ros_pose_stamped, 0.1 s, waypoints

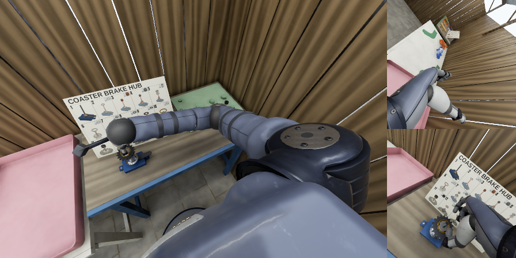R 498 26 1022, 3 14 -99, 100 2 3, 27, tips 16 18 107, 17 76 108, 7 43 74, -10 41 65, -22 39 59. L 476 444 1338, 100 1 7, -2 -92 40, 96, tips 15 12 123, 21 -106 124, 4 -106 125, -13 -107 122, -28 -104 102. Base. Head -36 55. Camera 109 -43 1519, 47 -34 -82, -59 -80 0
right_pose: {position: {x: 0.4978, y: 0.0256, z: 1.0217}, orientation: {x: -0.696, y: -0.714, z: -0.061, w: 0.040}}
right_gripper: {position: 0.0268}
right_thumb: {thumb_x: 0.0160, thumb_y: 0.0178, thumb_z: 0.1068}
right_index: {index_x: 0.0165, index_y: 0.0759, index_z: 0.1082}
right_middle: {middle_x: 0.0065, middle_y: 0.0435, middle_z: 0.0743}
right_ring: {ring_x: -0.0102, ring_y: 0.0407, ring_z: 0.0653}
right_little: {little_x: -0.0218, little_y: 0.0390, little_z: 0.0594}
left_pose: {position: {x: 0.4764, y: 0.4437, z: 1.3384}, orientation: {x: 0.667, y: 0.142, z: 0.716, w: 0.147}}
left_gripper: {position: 0.0960}
left_thumb: {thumb_x: 0.0150, thumb_y: 0.0120, thumb_z: 0.1231}
left_index: {index_x: 0.0211, index_y: -0.1057, index_z: 0.1242}
left_middle: {middle_x: 0.0040, middle_y: -0.1062, middle_z: 0.1253}
left_ring: {ring_x: -0.0126, ring_y: -0.1069, ring_z: 0.1215}
left_little: {little_x: -0.0282, little_y: -0.1044, little_z: 0.1022}
base: {forward: 0.0000, left: 0.0000, turn_left: 0.000}
head: {pan: -0.636, tilt: 0.953}

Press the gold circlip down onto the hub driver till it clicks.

right_pose: {position: {x: 0.4969, y: 0.0246, z: 1.0252}, orientation: {x: -0.651, y: -0.759, z: -0.008, w: 0.008}}
right_gripper: {position: 0.0279}
right_thumb: {thumb_x: 0.0160, thumb_y: 0.0179, thumb_z: 0.1068}
right_index: {index_x: 0.0165, index_y: 0.0760, index_z: 0.1082}
right_middle: {middle_x: 0.0065, middle_y: 0.0435, middle_z: 0.0737}
right_ring: {ring_x: -0.0102, ring_y: 0.0404, ring_z: 0.0653}
right_little: {little_x: -0.0215, little_y: 0.0391, little_z: 0.0595}
left_pose: {position: {x: 0.4769, y: 0.4443, z: 1.3376}, orientation: {x: 0.667, y: 0.142, z: 0.716, w: 0.147}}
base: {forward: 0.0000, left: -0.0001, turn_left: 0.000}
head: {pan: -0.634, tilt: 0.954}
